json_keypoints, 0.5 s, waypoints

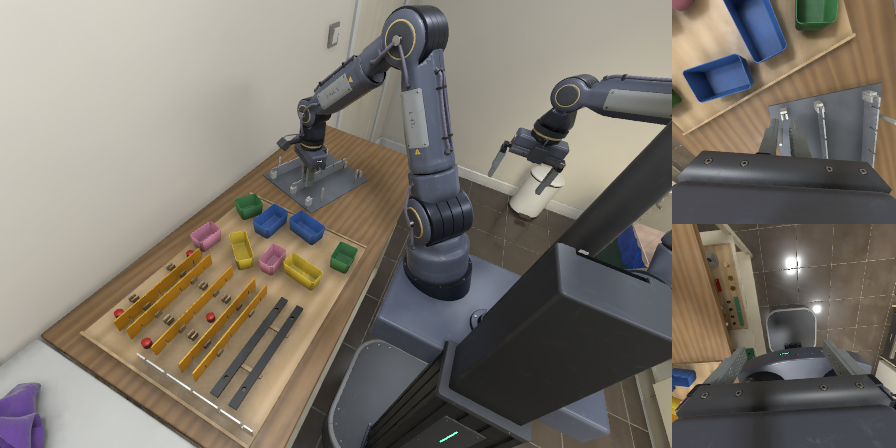R 305 52 283, 0 0 -100, 0 -100 0, 110. L 187 579 112, 0 1 -100, 57 82 1, 15. Base. Camera -503 248 695, 68 21 -70, 43 -89 15
{"right": {"points": [305.0, 52.5, 403.4, 304.7, 117.2, 283.3, 304.7, -12.8, 283.6]}, "left": {"points": [186.7, 578.6, 232.4, 197.4, 593.9, 112.5, 177.0, 564.8, 112.3]}, "base": [0.0, 0.0, 0.000]}

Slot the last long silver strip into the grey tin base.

{"right": {"points": [304.7, 52.3, 403.5, 304.6, 117.1, 283.4, 304.6, -12.9, 283.6]}, "left": {"points": [-7.5, 546.8, 232.5, 6.5, 557.8, 112.6, -22.1, 536.8, 112.5]}}
